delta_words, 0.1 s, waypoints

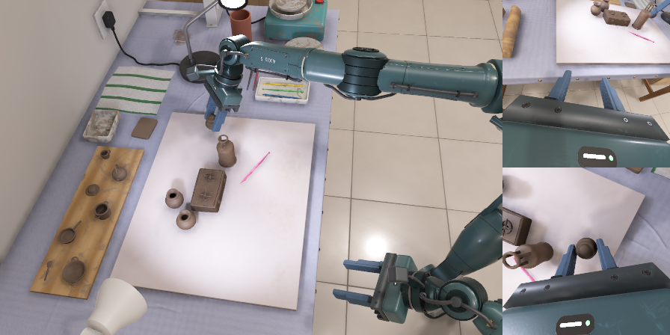R -145 797 746, -36 92 -17, -44 -1 90, 38. L 137 789 310, -79 50 36, 42 1 91, 54. Camera 854, -5 80 60, 100 6 0

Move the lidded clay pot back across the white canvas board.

R left 3 down 18 near 1 tipaway 0 close 2 L down 1 tipaway 0
